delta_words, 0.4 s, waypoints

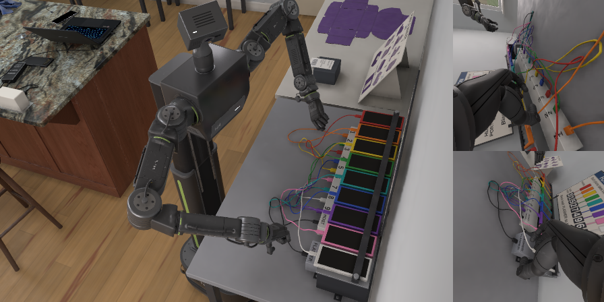R 28 1209 755, 18 97 -16, 65 1 76, 22, tips 13 16 90, 13 63 91, 5 37 62, -8 34 56, -18 33 50. L 269 1255 1331, 64 73 -22, 31 2 95, 17, tips 14 -19 90, 14 -60 92, 6 -37 63, -9 -34 56, -18 -33 50. Base. Camera 1370, -8 71 70, 99 11 0

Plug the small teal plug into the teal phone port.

R left 54 up 24 near 6 cw 13 tipright 1 close 1t500499500i500500500m500500500r500500500l500500500 L right 23 down 10 near 6 tipaway 1 cw 11 tipright 1 open 1t500500501m500500499r500500500l500500499 B500500500
